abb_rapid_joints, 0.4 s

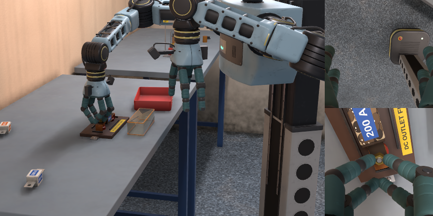R joints 94 31 -111 86 95 -71 -83, 517 -137 902, 0 0 -100, -72 69 0, 8, tips 18 -11 130, 19 13 130, -19 6 128, -19 -6 128. L joints 103 87 -81 121 -78 108 -53, 362 360 1105, 0 0 -100, 0 -100 0, 112, tips 19 66 131, 19 -66 131, -19 -66 131, -19 66 131. Torso joints 724. Base. Camera 710 1544 1466, -23 -93 -30, -97 24 0
T_ROB_R: MoveAbsJ [93.7,30.8,-110.7,85.6,94.8,-71.1,-83.0], vmax, fine, tool0;
T_ROB_R: g_MoveTo 7.9;
T_ROB_R: Set_thumb [18.4,-11.3,130.4];
T_ROB_R: Set_index [18.6,12.8,130.5];
T_ROB_R: Set_middle [-18.6,6.0,128.2];
T_ROB_R: Set_ring [-18.6,-5.7,128.4];
T_ROB_L: MoveAbsJ [102.6,86.5,-80.6,121.2,-77.6,108.2,-53.3], vmax, fine, tool0;
T_ROB_L: g_MoveTo 111.7;
T_ROB_L: Set_thumb [18.6,66.1,131.0];
T_ROB_L: Set_index [18.6,-66.1,131.1];
T_ROB_L: Set_middle [-18.6,-66.1,131.1];
T_ROB_L: Set_ring [-18.6,66.1,131.0];
Set_torso [723.9];
Set_base [0.0,0.0,0.0];

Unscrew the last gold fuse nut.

T_ROB_R: MoveAbsJ [94.3,32.8,-110.7,91.3,93.4,-71.3,-144.6], vmax, fine, tool0;
T_ROB_R: g_MoveTo 0.0;
T_ROB_R: Set_thumb [18.4,-1.9,126.9];
T_ROB_R: Set_index [18.6,-1.5,124.3];
T_ROB_R: Set_middle [-18.6,-2.0,124.0];
T_ROB_R: Set_ring [-18.6,2.6,124.1];
T_ROB_L: MoveAbsJ [102.8,86.4,-80.4,121.1,-77.4,108.6,-53.2], vmax, fine, tool0;
Set_torso [721.6];
